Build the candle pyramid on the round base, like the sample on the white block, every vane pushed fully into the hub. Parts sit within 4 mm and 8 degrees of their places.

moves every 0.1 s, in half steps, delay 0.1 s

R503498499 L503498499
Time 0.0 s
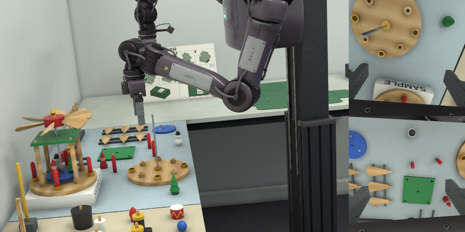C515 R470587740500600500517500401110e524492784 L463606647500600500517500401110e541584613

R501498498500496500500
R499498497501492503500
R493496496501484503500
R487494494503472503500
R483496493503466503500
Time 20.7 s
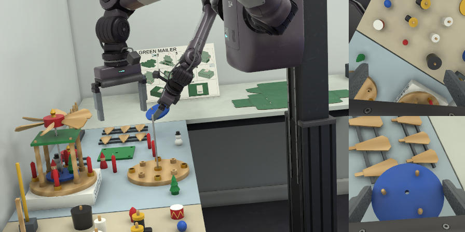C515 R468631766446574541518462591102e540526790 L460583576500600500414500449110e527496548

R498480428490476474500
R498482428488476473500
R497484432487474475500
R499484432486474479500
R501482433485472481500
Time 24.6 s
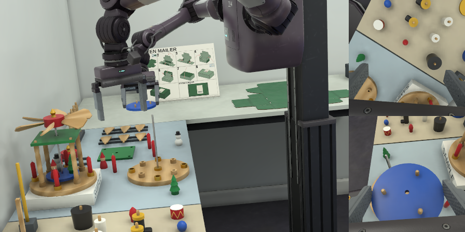C515 R462604685503562421400500497102e517534785 L460583576500600500414500449110e528496548

R508498488
R515498473499498502500
R525500455
R532500439500498500500
R535500431500498500500
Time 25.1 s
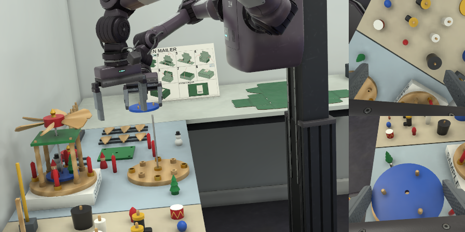C515 R466604675503561421400500495102e514536783 L460583576500600500414500449110e528496548

R534500433498496499500
R527498448
R519498468
R511498487
R505500497
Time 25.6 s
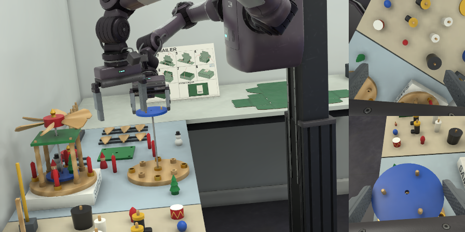C515 R472604663505561421400500494102e508539780 L460583575500600500414500449110e528496548

hold
hold
R502500501
R502502501502500501500
R502506501
R502508501
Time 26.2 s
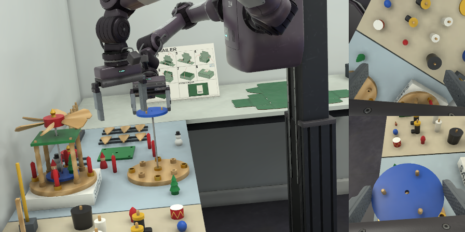C515 R472605663505561421400500494102e508539780 L460583575500600500414500449110e528496548

R502510501
R502510501
R502506501
hold
hold
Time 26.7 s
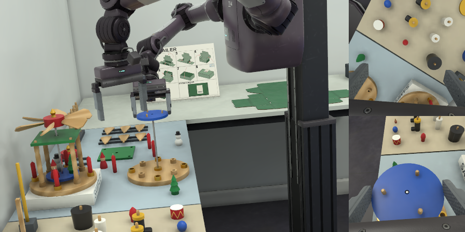C515 R472607663505561421400500494102e508540779 L460583575500600500414500449110e528496548

R502510501
R502526501
R502550501
R502570501e482522484
R502582501e481526481
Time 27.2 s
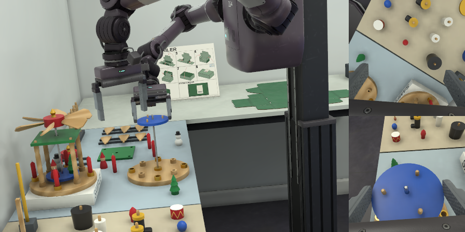C515 R472616663505561421400500494102e506544777 L460583575500600500414500449110e528496548

R502588501499500502500e479536474
R502592501
R502588501
R502578501
R502566501
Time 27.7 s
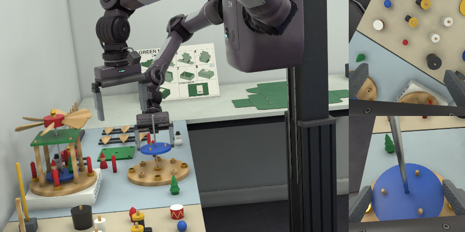C515 R472640663505561421400500493102e501554770 L460583575500600500414500449110e528496548

R502548501
R502534501
R504520501
R503510499
hold
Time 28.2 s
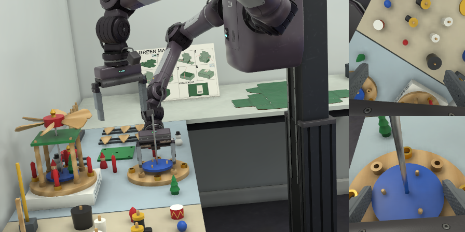C515 R472651663505561421400499494102e500559767 L460583575500600500414500449110e528496548

R502500501
hold
hold
R502498501500500500510
hold
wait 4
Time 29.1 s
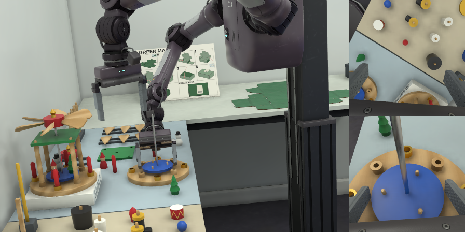C515 R472652663505561421400499494110e500559767 L460583575500600500414500449110e528496548

R502496507
R501488515
R501474523504500499500
R501462530509504499500
R503444522515506499500
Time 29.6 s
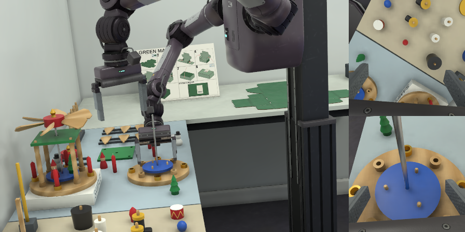C515 R472647668504564423400500495110e503554771 L460583575500600500414500449110e528496548

R508424502520508496500
R510414482524512497460
R515414467524512497460
R518420451525512495460e455478471
R522434438527512496500e432488444
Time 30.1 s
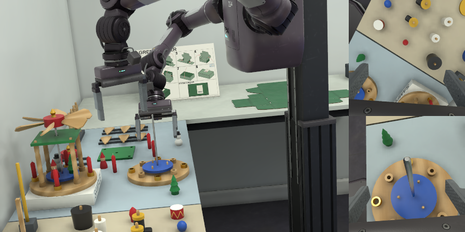C515 R475624662499579438400504506110e499545772 L460583576500600500414500449110e528496548

R526452426528514498500e416496416
R529474417526514498460e410504387
R531498411524514497462e416508364
R532520414522516497500e433512355
R534540421520516496500
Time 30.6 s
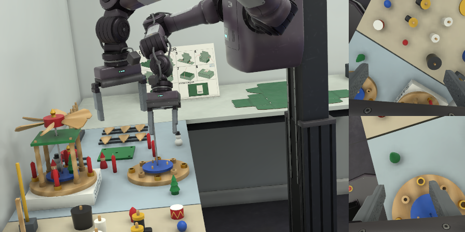C515 R482620640494591460402503520049e477546741 L460583575500600500414500449110e528496548

R531556428518516497500
R525566441515516499500
R516572457515514500500
R507562471510512501500
R502542486504506499500
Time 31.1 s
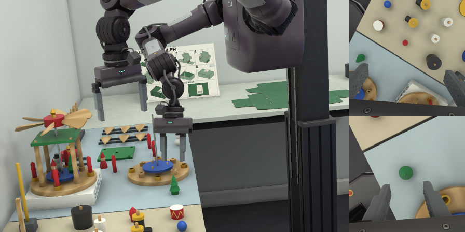C515 R487638624491596475406500534047e476555712 L460583575500600500414500449110e528496548

R501524496
hold
hold
hold
hold
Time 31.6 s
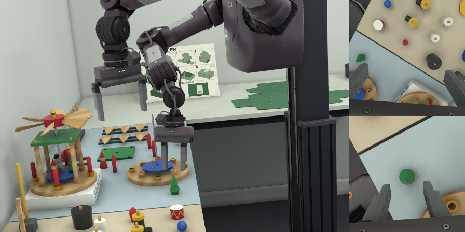C515 R487641624491597475406500535047e476556711 L460583575500600500414500449110e528496548

R500508500
R499520497
R500530494
R500536494
R498534493
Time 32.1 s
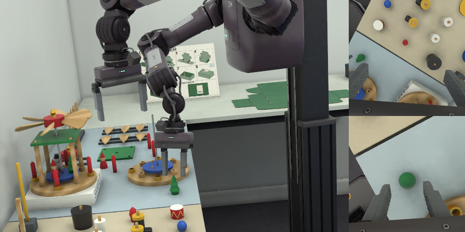C515 R487648622491597475406500535047e478559709 L460583575500600500414500449110e528496548

R499528496
R501520498
R499514497
hold
hold
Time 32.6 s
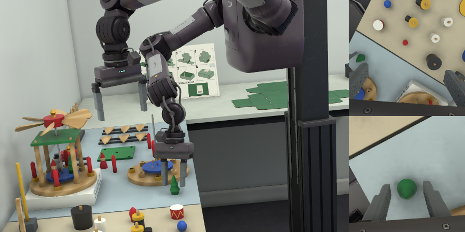C515 R486653620491597475406500535047e479561707 L460583575500600500414500449110e528496548

R501498503502500501460
R501500503502500501460
R502498501499500502460
hold
hold
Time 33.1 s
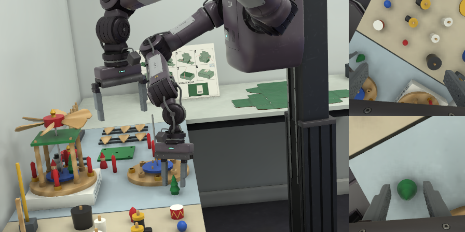C515 R486653620490597476406499535036e479561707 L460583575500600500414500449110e528496548

R501500503500500500465
hold
hold
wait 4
R501486503500502500500
R502470507500506500500
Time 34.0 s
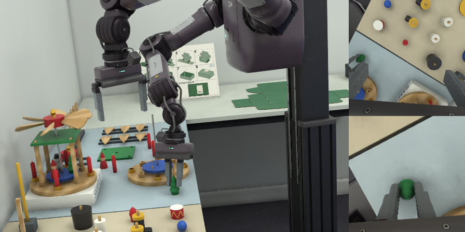C515 R486652621490597476406499535022e479561707 L460583575500600500414500449110e528496548

R506456527498514499500
R509452551497522501500
R512456573497528503500
R513464590499530504500
R506474599496528505500
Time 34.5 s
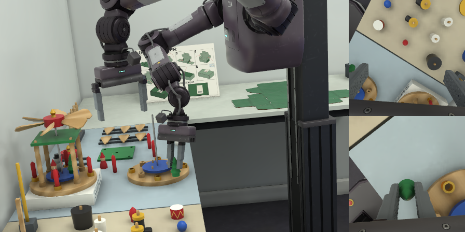C515 R488641636484596477416499554022e477558722 L460583575500600500414500449110e528496548

R497482600496526507500
R481490599498522506500
R466494592500514500500
R464496572504508493500
R470500549506504489500
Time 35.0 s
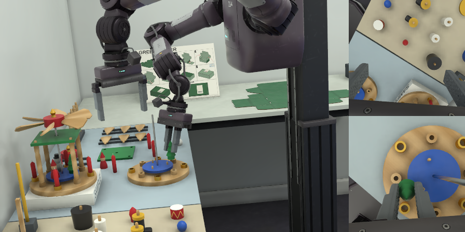C515 R482638661479595479427498568022e482553747 L460583575500600500414500449110e528496548

R482512524504502493500
R496520507
R502514501502500501500
hold
hold
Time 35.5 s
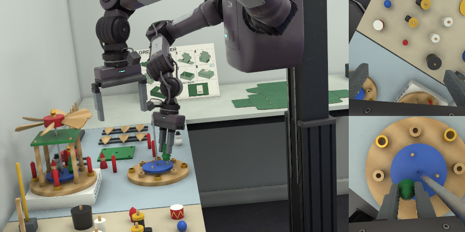C515 R479641664481597482427499569022e483553748 L460583575500600500414500449110e528496548

hold
R504502501
R504504501498500499500
R504508501
R503512503
R502514501
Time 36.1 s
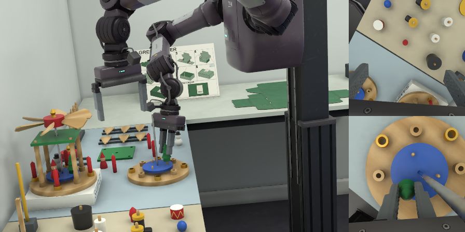C515 R480643664482596481427500569022e484554749 L460583575500600500414500449110e528496548

R502514501
R502508501
hold
hold
R501498503500500500525
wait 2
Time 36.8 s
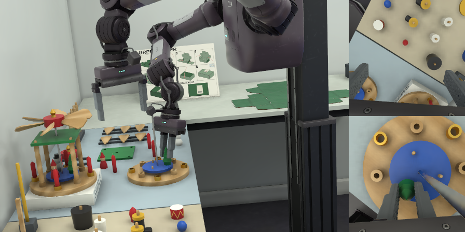C515 R480645664482597481427500569022e484555749 L460583575500600500414500449110e528496548

hold
hold
hold
R502496501
R503486503
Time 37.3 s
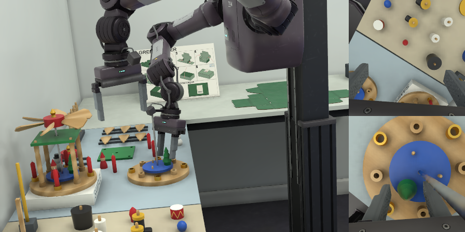C515 R480645664482597481427500569047e484555749 L460583575500600500414500449110e528496548

R506472506
R512454514500506494500
R518442523500514485500e496468513
R520438542500520479500
R522444562502524475497
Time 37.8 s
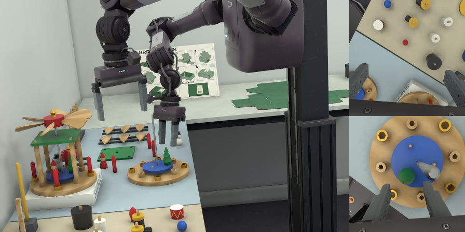C515 R483632670489598482435506575047e485548754 L460583575500600500414500449110e528496548

R517460577502526473500
R510478585504526474500
R503496587506526475500
R498508590505526477500
R494516591507526477500
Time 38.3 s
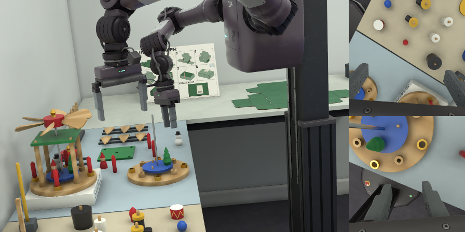C515 R485627693509599486459516590044e497541771 L460583575500600500414500449110e528496548

R493520592510526476500
R493522592510526476500
R495522595510524476500
R494522597512522476500e510486509
R497522596514522475500e497478501
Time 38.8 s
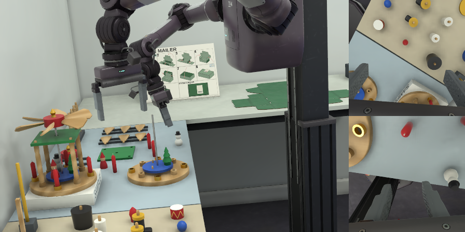C515 R483634720530595491485514598044e505539778 L460583576500600500414500449110e528496548

R498520585514524477500e485482493
R502520572514522477500e474488483
R504518552516520478500e464494474
R509516530514518482500e462502473
R513518513510510489500e475506479
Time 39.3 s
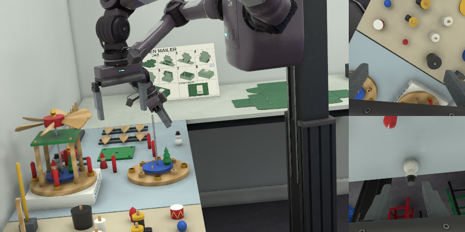C515 R483640737548587494508502600044e500536774 L460583576500600500414500449110e528496548

R514518502
R511512499
hold
hold
hold
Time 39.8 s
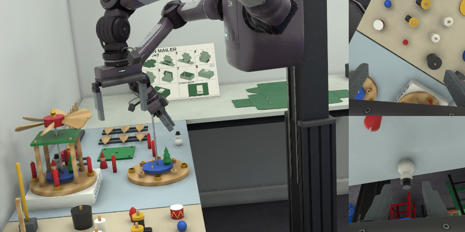C515 R485642738550587495509500600044e499537773 L460583576500600500414500449110e528496548

hold
hold
hold
R501498498
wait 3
R509506499
R515516499
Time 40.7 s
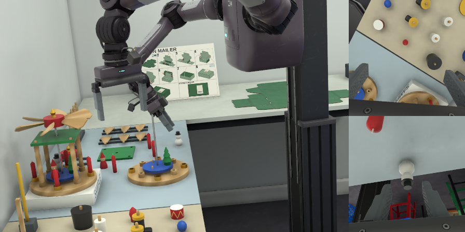C515 R485642737550587495509500600044e499537773 L460583576500600500414500449110e528496548

R521524499500502500500
R526530498
R521528499
R517524499
R513518498
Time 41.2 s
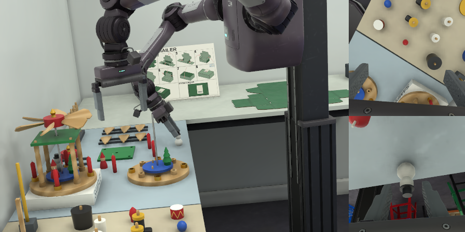C515 R490650737550587495510500600044e499540773 L460583576500600500414500449110e528496548

R511514499
hold
R503500499
R503498499500500500460
R503498499500500500460
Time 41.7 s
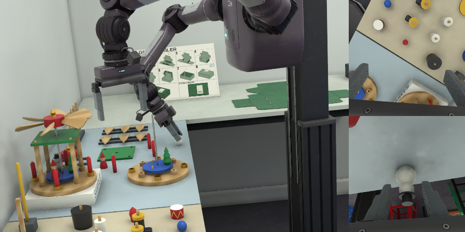C515 R491652737550587495510500600044e499541773 L460583576500600500414500449110e528496548

R503498499500500500460
hold
R502498501500500500463
hold
hold
hold
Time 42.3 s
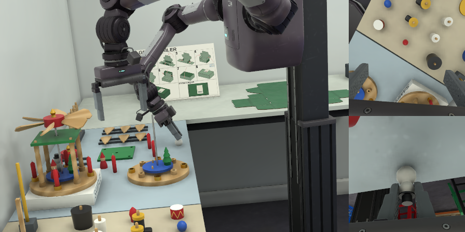C515 R491652737550586495510500600021e499541773 L460583576500600500414500449110e528496548

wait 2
R503486499
R500472494501504503500
R491460474501514503500
R482454450503522503500
R475458429503524503500
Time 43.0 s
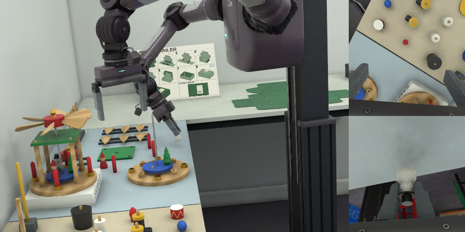C515 R489645731547588492519499598021e501538775 L460583576500600500414500449110e528496548

R469466414503526503500
R466474409501526503500e469500473
R467478407501526504500e467500471
R467482405499528502500e467506466
R470488404497528501500
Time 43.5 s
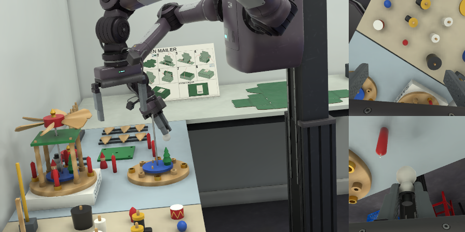C515 R479638706542589481544498590021e493539768 L460583575500600500414500449110e528496548

R472494403497528501500
R472496403496528499500
R472496403496524499500
R476498406496520499500
R480500420495516496500
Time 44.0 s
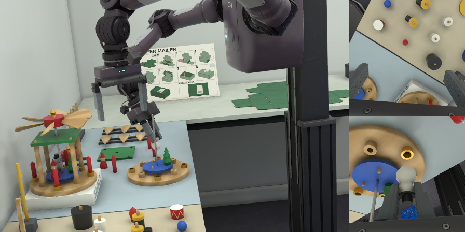C515 R471637679537588470564500577021e485544756 L460583575500600500414500449110e528496548

R486502439495514496500
R491510468
R500520494
R503514503
hold
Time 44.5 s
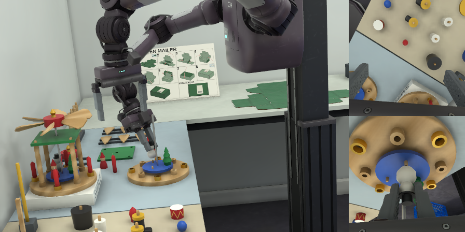C515 R469640670536586465569500573021e482548750 L460583575500600500414500449110e528496548

hold
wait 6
R502502501
R502504501498500499500
R504506499
R504508501
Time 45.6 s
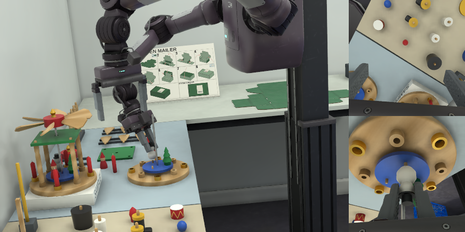C515 R469641670537586465568501573021e482548750 L460583575500600500414500449110e528496548

R502510501
R502512501
R502512501
R502510501
hold
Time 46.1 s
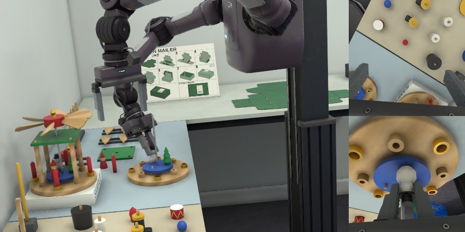C515 R469644670537586465568501573021e482550749 L460583575500600500414500449110e528496548

hold
hold
R502498501499500502524
Re496494494
hold
hold
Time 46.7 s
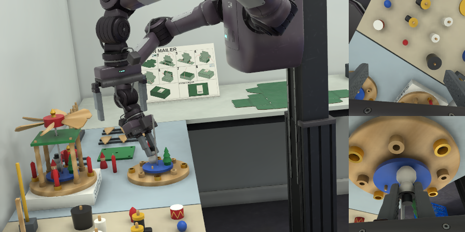C515 R469644670536586465568501573021e482549749 L460583575500600500414500449110e528496548

hold
hold
hold
hold
R499492504
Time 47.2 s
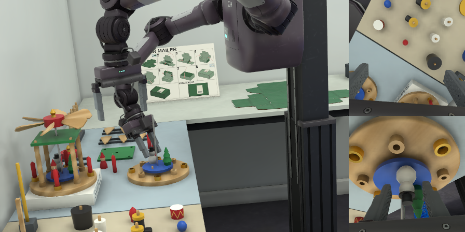C515 R469644670536586465568501573045e482549749 L460583575500600500414500449110e528496548

R495482509
R484466516506502502500
R473452525514504509500
R459448531521504513500
R443452532526504517500
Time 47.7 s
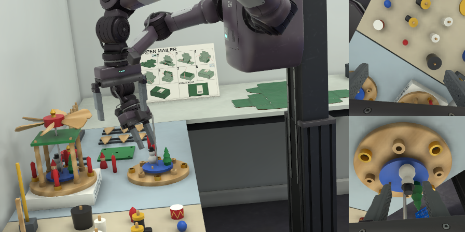C515 R463635676530591472570498571045e481542751 L460583575500600500414500449110e528496548

R431464530529506520500
R426480529529506522500e472458455
R422494526527506526500e475458452
R419504524527506528500e475478446
R420516527527504528500e482494446
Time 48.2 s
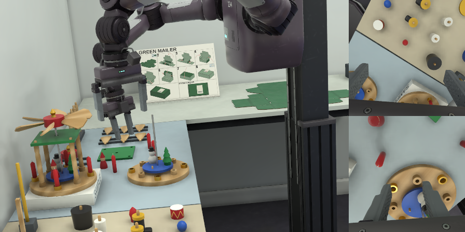C515 R441630683508600497575496566045e476533741 L460583575500600500414500449110e528496548

R418526526527502528500e482504438
R429532524525502527500
R450534520521502526500
R470532516517502520500
R488528511509502511500
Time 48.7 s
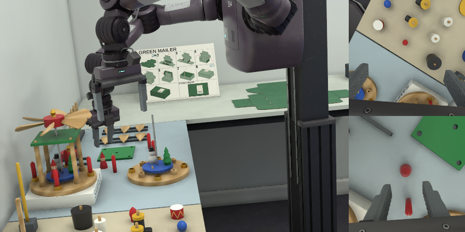C515 R424639689485597519577499564045e472535728 L460583575500600500414500449110e528496548

R498522506
hold
hold
hold
hold
R503508503
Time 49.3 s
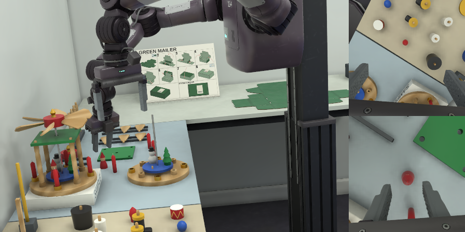C515 R423642690484597520577500563045e472537727 L460583575500600500414500449110e528496548

R503518505
R500530506
R498534508
R498532508
R498526506
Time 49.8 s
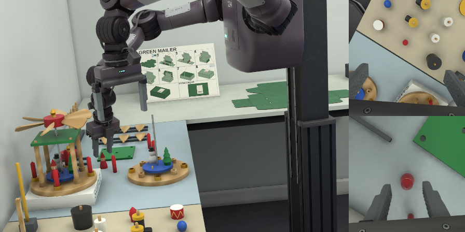C515 R423649691484597520577500563045e473542726 L460583575500600500414500449110e528496548

R500518506
R500514506
hold
hold
R502498501500498500460
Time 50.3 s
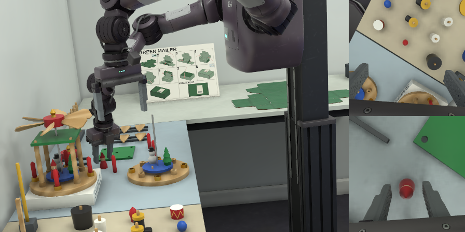C515 R422653692484597520577500563045e473544725 L460583575500600500414500449110e528496548

R502498501500500500460
R502498501499500502460
hold
R503498503500500500500
R503498503500500500464
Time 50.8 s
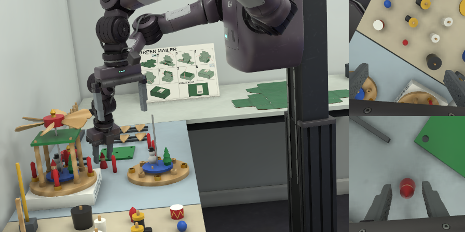C515 R422653692483597520577500564029e473544725 L460583575500600500414500449110e528496548

hold
hold
hold
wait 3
R502484501
R504466499502502501500
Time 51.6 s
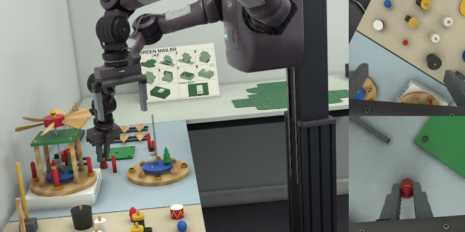C515 R422652692483597520577500564017e473543726 L460583575500600500414500449110e528496548

R510442495504508501500
R519422487504512501500
R533418471505516504500
R546426456507518504500e491456462
R558438443509520505500e490444434
